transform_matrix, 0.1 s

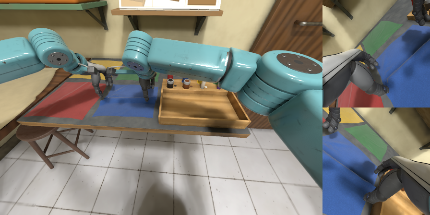R 632 87 57, -1 0 -100, 100 -4 -1, 66, tips 15 6 125, 21 87 126, 4 87 125. L 641 281 58, 0 1 -100, -100 5 0, 66, tips 15 -6 124, 22 -87 126, 4 -87 125. Base. Head 4 46. Camera 259 6 353, 69 5 -72, 7 -100 0
right matrix: 0.041 0.999 -0.006 0.632 0.999 -0.041 -0.004 0.087 -0.004 -0.006 -1.000 0.057; gripper: 0.066; thumb: 0.015 0.006 0.125; index: 0.021 0.087 0.126; middle: 0.004 0.087 0.125
left matrix: -0.046 -0.999 -0.004 0.641 -0.999 0.046 0.005 0.281 -0.005 0.004 -1.000 0.058; gripper: 0.066; thumb: 0.015 -0.006 0.124; index: 0.022 -0.087 0.126; middle: 0.004 -0.087 0.125
base: 0.000 0.000 0.000
head: 0.071 0.804

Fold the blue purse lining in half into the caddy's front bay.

right matrix: 0.041 0.999 -0.006 0.634 0.999 -0.041 -0.004 0.087 -0.004 -0.006 -1.000 0.055; index: 0.021 0.088 0.126
left matrix: -0.037 -0.999 -0.004 0.641 -0.999 0.037 0.005 0.280 -0.005 0.004 -1.000 0.056
head: 0.070 0.804
